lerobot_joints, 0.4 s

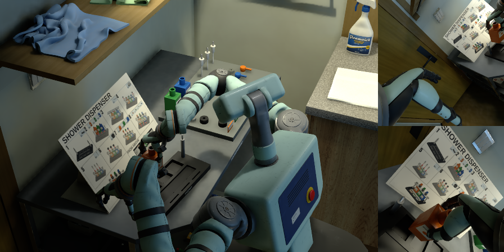R joints 108 38 -68 113 106 -123 138, 483 17 138, 1 -1 -100, 100 -1 1, 46, tips 13 10 104, 17 68 105, 3 69 105. L joints 130 131 -62 128 156 -120 72, 302 384 315, 0 0 -100, -100 0 0, 81, tips 13 10 103, 18 -89 104, 3 -90 105. Torso joints 159. Base. Camera -396 1083 1329, 44 -65 -61, -84 -55 -2
{"right_j1.pos": 107.5, "right_j2.pos": 37.7, "right_j3.pos": -67.8, "right_j4.pos": 112.9, "right_j5.pos": 106.4, "right_j6.pos": -123.0, "right_j7.pos": 138.1, "right_grip.pos": 57, "right_thumb_x.pos": 12.8, "right_thumb_y.pos": 10.2, "right_thumb_z.pos": 104.4, "right_index_x.pos": 17.4, "right_index_y.pos": 68.2, "right_index_z.pos": 105.2, "right_middle_x.pos": 3.1, "right_middle_y.pos": 68.8, "right_middle_z.pos": 105.0, "left_j1.pos": 129.7, "left_j2.pos": 131.5, "left_j3.pos": -61.7, "left_j4.pos": 128.0, "left_j5.pos": 155.9, "left_j6.pos": -119.9, "left_j7.pos": 72.1, "left_grip.pos": 100, "left_thumb_x.pos": 12.7, "left_thumb_y.pos": 10.3, "left_thumb_z.pos": 103.3, "left_index_x.pos": 17.8, "left_index_y.pos": -89.0, "left_index_z.pos": 104.3, "left_middle_x.pos": 3.4, "left_middle_y.pos": -89.5, "left_middle_z.pos": 105.2, "t1.pos": 158.8, "forward.pos": 0.0, "left.pos": 0.0, "turn_left.pos": 0.0}

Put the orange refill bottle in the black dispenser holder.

{"right_j1.pos": 108.0, "right_j2.pos": 32.6, "right_j3.pos": -70.7, "right_j4.pos": 111.3, "right_j5.pos": 104.1, "right_j6.pos": -122.3, "right_j7.pos": 141.7, "right_grip.pos": 38, "right_thumb_x.pos": 13.5, "right_thumb_y.pos": 21.5, "right_thumb_z.pos": 103.4, "right_index_x.pos": 17.3, "right_index_y.pos": 61.1, "right_index_z.pos": 104.4, "right_middle_x.pos": 3.3, "right_middle_y.pos": 64.9, "right_middle_z.pos": 104.9, "left_j1.pos": 129.6, "left_j2.pos": 131.3, "left_j3.pos": -61.3, "left_j4.pos": 127.9, "left_j5.pos": 156.1, "left_j6.pos": -120.0, "left_j7.pos": 72.4, "left_grip.pos": 100, "left_thumb_x.pos": 12.7, "left_thumb_y.pos": 10.3, "left_thumb_z.pos": 103.3, "left_index_x.pos": 17.8, "left_index_y.pos": -89.0, "left_index_z.pos": 104.3, "left_middle_x.pos": 3.4, "left_middle_y.pos": -89.5, "left_middle_z.pos": 105.2, "t1.pos": 158.1, "forward.pos": 0.0, "left.pos": 0.0, "turn_left.pos": 0.0}
